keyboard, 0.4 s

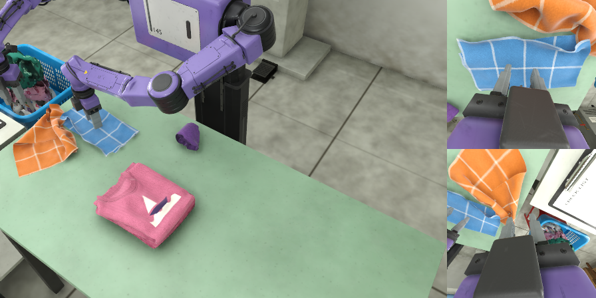R -665 893 971, 0 100 0, -100 0 -3, 34. L -441 996 979, 0 100 -1, -62 0 78, 43. Base. Camera 1835, 0 76 65, 100 0 0

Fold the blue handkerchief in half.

L> f1 w4 i1 q10 x4
